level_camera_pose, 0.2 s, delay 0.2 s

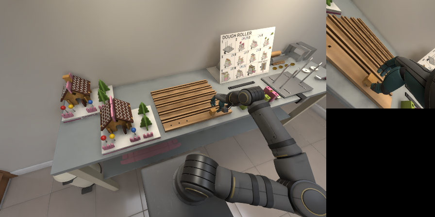R 273 532 424, 0 100 0, -31 0 95, 31, tips 13 18 104, 18 61 105, 3 61 105. Base. Head -18 52. Camera 1470, 0 79 62, 100 0 0
R568633356500600500469500595031t500500500i500500500m500500500 B500500500 E500500

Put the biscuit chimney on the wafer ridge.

R568634356500600500469500595032
